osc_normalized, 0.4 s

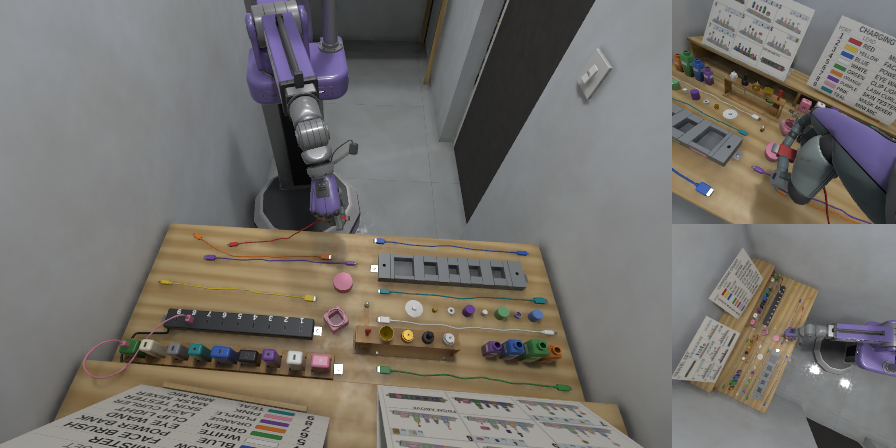R 660 141 184, 5 31 -95, 99 -17 0, 0, tips 17 34 104, 20 61 105, 7 33 70, -8 29 64, -17 31 56. Base. Camera 1134 92 891, -55 4 -83, 9 100 -2

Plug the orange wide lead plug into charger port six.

[-0.013, 0.344, -0.552, 0.000, 0.000, 0.000, 1.00, 0.000, 0.000, 0.000, 0.000, 0.000, 0.000, 0.000, 0.000, 0.000, 0.000, 0.000, 0.000, 0.000, 0.000, 0.000, 0.000, 0.000, 0.000]
